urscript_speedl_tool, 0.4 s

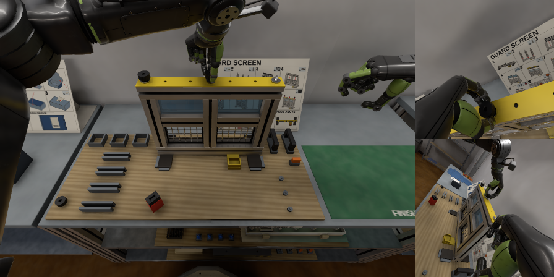R 337 282 362, -32 94 12, -88 -35 32, 25, tips 16 19 106, 17 75 108, 6 44 74, -10 40 66, -22 39 59. L 6 271 468, -1 100 0, 26 0 -97, 25, tips 16 -26 124, 23 -67 125, 6 -65 124, -10 -43 56, -22 -42 51. Base. Head 0 49. Camera 626, 0 75 66, 100 0 0

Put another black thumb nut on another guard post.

speedl(in_tool([-0.001, 0.000, 0.000, 0.00, 0.00, 0.00]), a=5) # right
rq_move(189) # right
set_thumb([0.000, 0.000, 0.000]) # right
set_index([0.000, 0.000, 0.000]) # right
set_middle([0.000, 0.000, 0.000]) # right
set_ring([0.000, 0.000, 0.000]) # right
set_little([0.000, 0.000, 0.000]) # right
speedl(in_tool([0.002, 0.001, -0.001, -0.02, 0.01, 1.86]), a=5) # left
rq_move(228) # left
set_thumb([0.000, 0.000, 0.000]) # left
set_index([0.000, 0.000, 0.000]) # left
set_middle([0.000, 0.000, 0.000]) # left
set_ring([0.000, 0.000, 0.000]) # left
set_little([0.000, 0.000, 0.000]) # left
set_base([0.000, 0.000, 0.000])
set_head([0.00, 0.00])
